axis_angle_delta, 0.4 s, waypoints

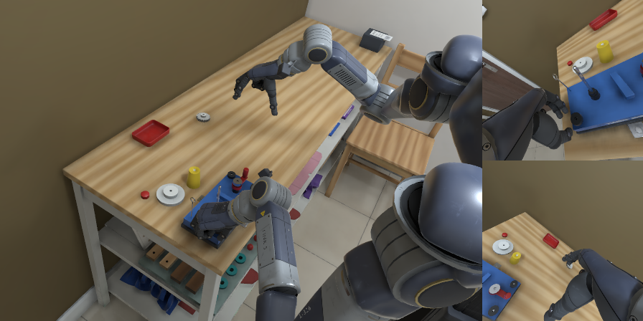R 477 -269 267, 0 0 -100, 100 -8 0, 96, tips 15 -12 123, 23 106 124, 6 106 125, -10 40 66, -21 39 60. L 425 27 55, 0 0 -100, -99 -17 0, 26, tips 15 -25 124, 24 -68 125, 6 -65 124, -10 -41 66, -22 -39 59. Base. Camera 212 556 820, 24 -71 -66, -89 -43 15

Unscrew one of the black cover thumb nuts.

right position: 0.2 -0.1 -0.1; rotation: 0.39 0.91 -0.12 0.1; thumb: 0.0 0.0 0.0; index: 0.0 0.0 0.0; middle: 0.0 0.0 0.0; ring: 0.0 0.0 0.0; little: 0.0 0.0 0.0
left position: 1.7 -4.2 0.0; rotation: 0.86 0.48 0.17 0.2; gripper: 2.8; thumb: 0.0 -0.1 0.0; index: 0.0 -0.1 0.0; middle: 0.0 -0.4 0.1; ring: 0.0 0.0 0.0; little: 0.0 0.0 0.0
base: 0.0 0.0 0.0
